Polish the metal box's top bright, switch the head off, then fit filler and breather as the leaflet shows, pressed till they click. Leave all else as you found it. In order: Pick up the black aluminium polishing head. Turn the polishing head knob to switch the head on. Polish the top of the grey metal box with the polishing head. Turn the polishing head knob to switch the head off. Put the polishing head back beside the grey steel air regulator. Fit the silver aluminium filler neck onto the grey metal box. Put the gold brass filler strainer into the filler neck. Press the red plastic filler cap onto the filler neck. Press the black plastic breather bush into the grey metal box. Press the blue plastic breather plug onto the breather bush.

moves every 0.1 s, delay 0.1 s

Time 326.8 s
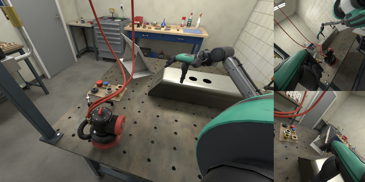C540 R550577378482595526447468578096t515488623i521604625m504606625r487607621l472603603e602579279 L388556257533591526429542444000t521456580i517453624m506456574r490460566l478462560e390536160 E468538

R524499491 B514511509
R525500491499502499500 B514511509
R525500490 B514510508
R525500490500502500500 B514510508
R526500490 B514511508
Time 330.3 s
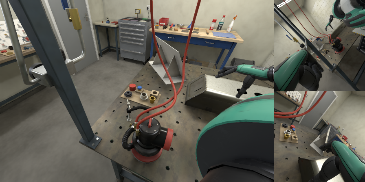C540 R604577353485595528457469585096t515488623i521604625m504606625r487607621l472603603e600586257 L388557257533591526429542444000t521456580i517453624m506456574r490460566l478462560e389536160 E468538

Re503508505 L500511500e500508500
Re504508506 L500512501e500510500
Re505510507 L500516501e500512500
Re505511508 L500518500e500514500
R500498500e505512509 L500519500e500516500
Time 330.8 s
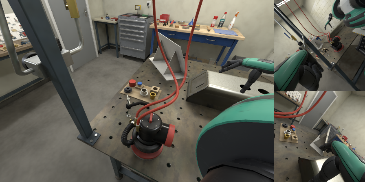C541 R605569352485595528457469585096t515488623i521604625m504606625r487607621l472603603e602582258 L389557255533591526429542444000t521456580i517453624m506456574r490460566l478462560e391532158 E468538

Re505511510 L500519500e501515500
Re505512510 L500521500e501515501
R500499500e505512510 L500521500e501515501
Re504512511 L500521500e501515501
Re503511511 L500519500e501513501
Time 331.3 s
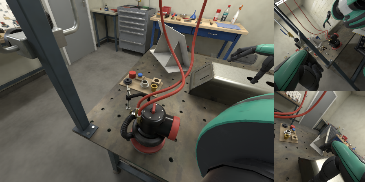C543 R607556348485595528457469585096t515488623i521604625m504606625r487607621l472603603e607576259 L391555252533591526429542444000t521456580i517453624m506456574r490460566l478462560e393527155 E468538

Re503510510 L500518500e502510501
R500500500e503509509 L500517500e502507501
Re502508508 L500514500e502505501
Re502506506 L500510500e502502501
R500500500 L501508499
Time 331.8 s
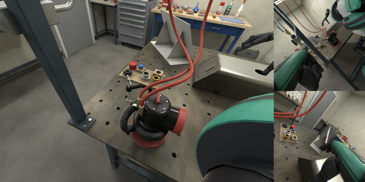C545 R610546344486595528458468585096t515488623i521604625m504606625r487607621l472603603e611570260 L394553248533591526429542444000t521456580i517453624m506456574r490460566l478462560e396522152 E468538

R500501500e500503503 L501506499e502497501
Le502494501
hold
hold
hold
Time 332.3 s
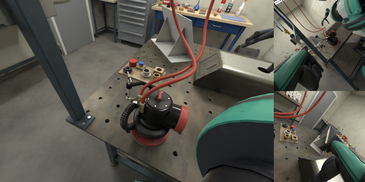C545 R610543343485595528458469585096t515488623i521604625m504606625r487607621l472603603e612569261 L394552247533591526429542444000t521456580i517453624m506456574r490460566l478462560e398518151 E468538

hold
hold
L500500500
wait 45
E492496
E470484
E445469
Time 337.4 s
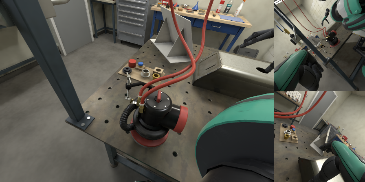C545 R610543343485595528457469585096t515488623i521604625m504606625r487607621l472603603e612569261 L394553247533591526429542444000t521456580i517453624m506456574r490460566l478462560e398518151 E468538

E430461
E438465
hold
hold
hold
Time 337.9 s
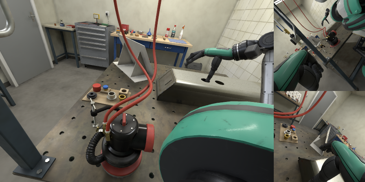C534 R571548369478595522434469569096t515488623i521604625m504606625r487607621l472603603e597573291 L394557214524591535449542425000t521456580i517453624m506456574r490460566l478462560e426522123 E451528

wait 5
Ri501502499
Rr500490502l500499501
Ri502502499m501500500r500463496l502477506
Ri502504499m502500500r502439471l505447496
Ri502504499r503449447l507441468
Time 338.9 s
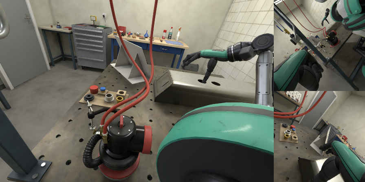C534 R570548370478595522434469568096t515488623i522602626m504606625r487591622l473596606e597573292 L394557212523591535449542425000t521456580i517453624m506456574r490460566l478462560e427522122 E450528

Rl504465452
Rl501491466
Rr500500496l500501485
Rr500500496
hold
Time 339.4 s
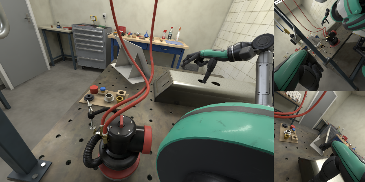C534 R570548370478595522434469568096t515488623i523606624m506606625r490540570l478539562e597573292 L394557212523591535449542425000t521456580i517453624m506456574r490460566l478462560e427522122 E450528

Rt500502501i500499500m500499500l500500499
R490508503502496502500t500511501i500494501m500493500
R475520508505491505500t500516501i500489501m500488500
R464528511506487507500t500512500i500486500m500487500
R460530512506485508500t500507500i500488500m500488500
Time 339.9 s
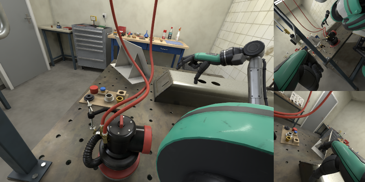C534 R563553372471593524430463560082t515499624i523596626m506597625r490540567l479539560e595577292 L394557212523591535449542425000t521456580i517453624m506456574r490460566l478462560e427522122 E450528

R459530513506484508500t500506501i500489500m500488500
R458529513505484508500t500501498i500495500m500489500
R457528512503483507500t500501498i500495500m500495500e489507509
R456527511502483506500t500506499i500496500m501497500
R456526511502483505500t500505500m500497500r500500499
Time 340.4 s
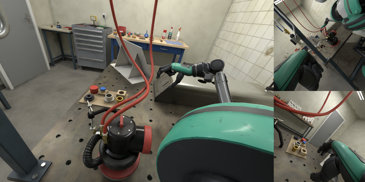C534 R540568379453586520421449534061t515506624i523582625m506582625r490540567l479539560e588584294 L394557212523591535449542425000t521456580i517453624m506456574r490460566l478462560e427522122 E450528

R455524511502483503500t501521498i500488499m500488498r500500497l500500498
R453523510501483501500t500503500i501500500m500500501r500501500l501500500
R452521509500483500500i500503500m500504501r500500501l500500501
R451519508500484498500m500506501l500500501
R449516506500485496500i500502500
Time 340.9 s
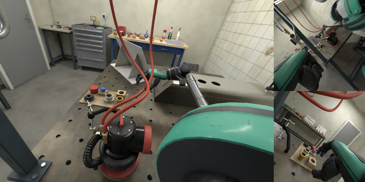C534 R514581384446584504416446508050t515515624i524579625m506579626r490540566l479539560e581582306 L394557212523591535449542425000t521456580i517453624m506456574r490460566l478462560e427522122 E450528

R448514504500487493500
R447511502501489490500
R447509500502492487500
R447507498502495485500
R451505497502498485500
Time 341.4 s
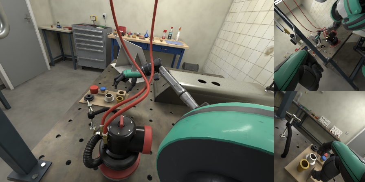C534 R487588384462593495408462489052t515513624i524580625m506580626r490540566l479539560e570572322 L394557212523591535449542425000t521456580i517453624m506456574r490460566l478462560e427522122 E450528

R456502496502500486500
R470501497502501490500
R487499498
R498499500501501499500
hold
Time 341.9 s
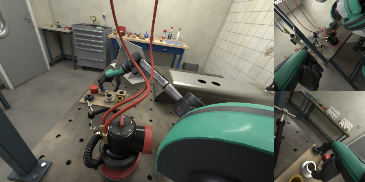C534 R472589383480598497403479487052t515513624i524580625m506580626r490540566l479539560e557568330 L394557212523591535449542425000t521456580i517453624m506456574r490460566l478462560e427522122 E450528

hold
R499505500501500496500
R498512500502500489500
R498518500502500486500
R499520501502500487500
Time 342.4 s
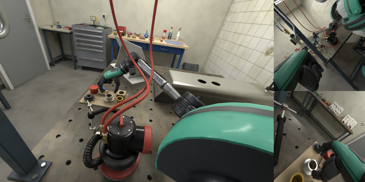C534 R472593383490599499401489487052t515513624i524580625m506580626r490540566l479539560e556568331 L394557212523591535449542425000t521456580i517453624m506456574r490460566l478462560e427522122 E450528

R500520500501500492500
R500518500501500496500
R500513500
R500506500
hold
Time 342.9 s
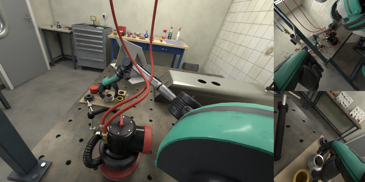C534 R472602384500600500401500487052t515513624i524580625m506580626r490540566l479539560e552568331 L394557212523591535449542425000t521456580i517453624m506456574r490460566l478462560e427522122 E450528

hold
Rt500501500i500499500m500499500
Rt500506500i500495500m500495500
hold
Rt500505500i500495500m500494500
Rt500504500i500495500m500494500
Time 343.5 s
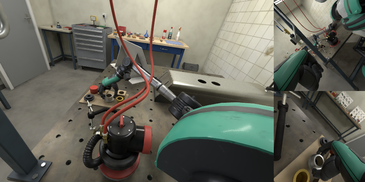C534 R472602384500600501401500487043t515518624i524576625m506576626r490540566l479539560e553569331 L394557212523591535449542425000t521456580i517453624m506456574r490460566l478462560e427522122 E450528

Rt500504500i500495500m500494500
Rt500504500i500495500m500494500
Rt500499500i500495500m500499500
Rt500504500i500498500m500497499
Rt501513497i499496498m500494497r500500498l500500498
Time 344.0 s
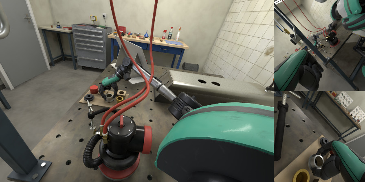C534 R472602384500600501401500487036t515520625i524570626m506570626r490540566l479539560e553569331 L394557212523591535449542425000t521456580i517453624m506456574r490460566l478462560e427522122 E450528

Rt502521495i499493498m500491497r500500497l501500497
Rt501516497i499494499m500493498r500500497
Rt501515497i499492499m500492498r500500497l501501497
Rr500500497
Rr500500497l500500498
Rr500500497l500500498
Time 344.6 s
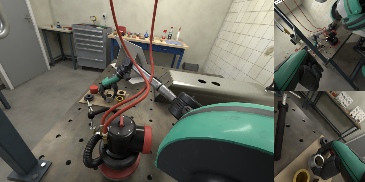C534 R472602384500600501401500487033t515522624i524570626m506570626r490540562l479540556e553569331 L394557212523591535449542425000t521456580i517453624m506456574r490460566l478462560e427522122 E450528

R501491501499501502500t502523494i498489497m500488496l500500498
R503479502499501504500t502525492i498487496m500487495r500501497l500501498
R508471504499503508500t502527492i498486496m500486495l500501498
R513470507499505513500
R520475511498507516500t502529491i498486496m499485495r499501499l500501499
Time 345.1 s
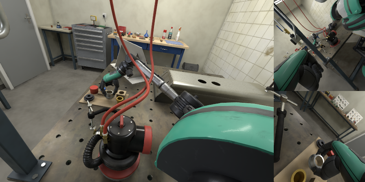C534 R473595385494600500401494489032t515523624i524569625m506569625r490540558l479541552e555567331 L394557212523591535449542425000t521456580i517453624m506456574r490460566l478462560e427522122 E450528

R526479514499509516500e531495491
R533483517499513512500r500501499
R540484519500515507500t503527492m500486495r500502499
R544485518500517503500t503529491
R546486516500518499500t503532489i498484496m500484494
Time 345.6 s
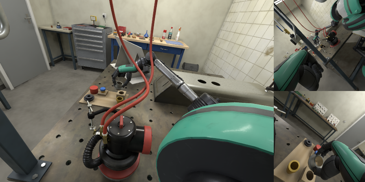C534 R487584392471596502405471509031t515523624i524569625m505569626r490542556l478542551e571564326 L394557212523591535449542425000t521456580i517453624m506456574r490460566l478462560e427522122 E450528

R547486512499518496500t504536487i498482495m500482493
R547485508499518496500t504537486
R548484504499518496500m500481492
R549482501498518496500i497482494
R549480498498518496500
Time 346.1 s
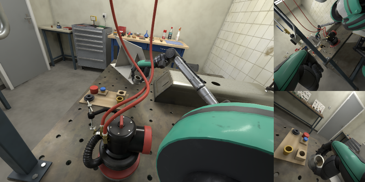C534 R513576398476597511412474540031t515523624i524569625m506569626r490543556l478542551e582566317 L394557212523591535449542425000t521456580i517453624m506456574r490460566l478462560e427522122 E450528

R548480496498518497500
R548481494498519498500
R549481493498519498500
R550482492498518498500
R549483492498518498500
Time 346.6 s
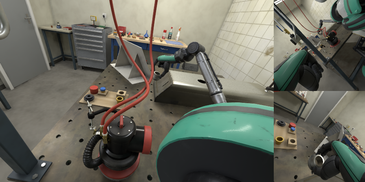C534 R539565396484598515430478567031t515523624i524569625m506569625r490543556l478542551e587571310 L394557212523591535449542425000t521456580i517453624m506456574r490460566l478462560e427522122 E450528

R550485492497519497500
R550487493497519497500
R550490494496518498500
R550492496496518498500e507496495
R550495497496519498500
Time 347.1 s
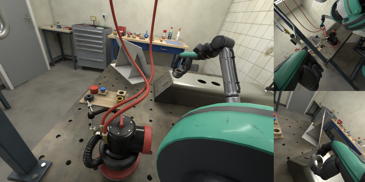C534 R565557392492598515455483588031t515523624i524569625m506569625r490543556l478542551e589572306 L394557212523591535449542425000t521456580i517453624m506456574r490460566l478462560e427522122 E450528

R551497498495519498500
R552499499495518498500
R553502500494518498500
R554504501494517499500
R553506502494516499500
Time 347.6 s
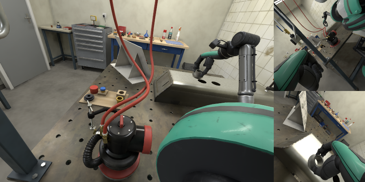C534 R592555391498600509486491599031t515523624i524569625m506569625r490543556l478542551e592568305 L394557212523591535449542425000t521456580i517453624m506456574r490460566l478462560e427522122 E450528

R549508503494514499500
R544508504495511499500
R530506503496507499500
R514504501
hold
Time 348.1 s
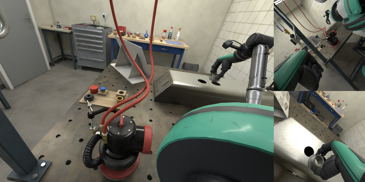C534 R616558392499600501507499600031t515523624i524569625m506569625r490543556l478542551e593562307 L394557212523591535449542425000t521456580i517453624m506456574r490460566l478462560e427522122 E450528

hold
R498501502
R490505516e500495502
R481509529
R480511529500500499500
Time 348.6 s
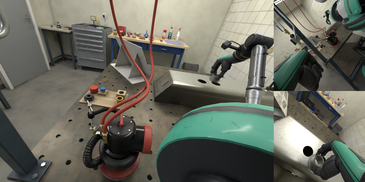C534 R615559395500600500508500600031t515523624i524569625m506569625r490543556l478542551e593561308 L394557212523591535449542425000t521456580i517453624m506456574r490460566l478462560e427522122 E450528

R485510523
R492511513
R497511505
R499509500t504534488i498483495m499483494
Rt503527492i498487497m500487496l500500499
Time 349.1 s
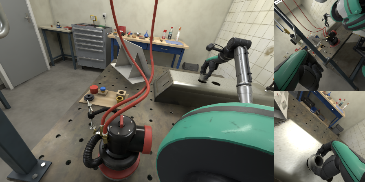C534 R609565405501600500508500600031t515523624i524569625m506569625r490543556l478542551e592559311 L394557212523591535449542425000t521456580i517453624m506456574r490460566l478462560e427522122 E450528

Rm500487495
Ri498487496
hold
R501502500
R500505500
